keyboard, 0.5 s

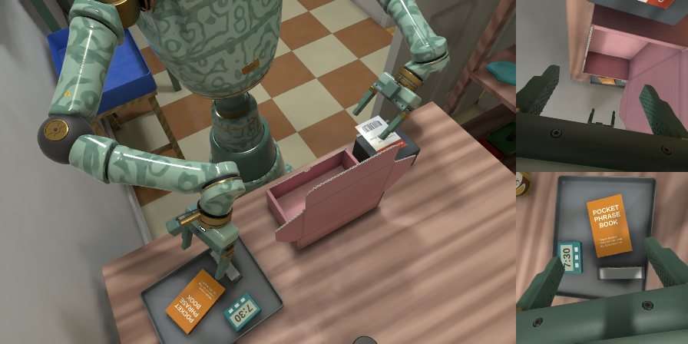R -185 726 236, -32 87 -38, -76 0 65, 94. L 232 741 594, -62 67 -41, 51 -4 -86, 94. Base. Camera 930, -8 85 52, 100 9 0

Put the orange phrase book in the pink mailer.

R> a29 f72 s26 i4 l3 L> d5 r2 k10 e12 l8
